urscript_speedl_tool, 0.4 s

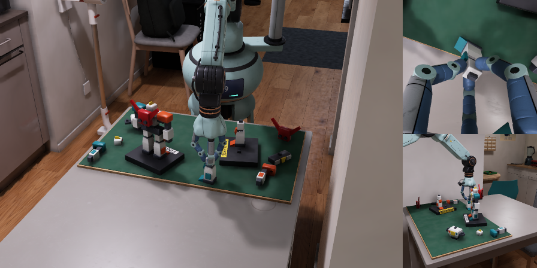R 21 760 1166, -1 100 0, 91 1 -42, 16, tips 0 -14 146, 16 8 146, -15 7 146. Base. Camera 1603, 0 50 86, 100 0 0

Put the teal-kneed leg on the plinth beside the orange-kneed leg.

speedl(in_tool([0.059, 0.012, -0.063, -0.01, 0.00, -0.12]), a=5)
rq_move(253)
set_thumb([0.000, 0.000, 0.000])
set_index([0.000, 0.000, 0.000])
set_middle([0.000, 0.000, 0.000])
set_base([0.000, 0.000, 0.000])
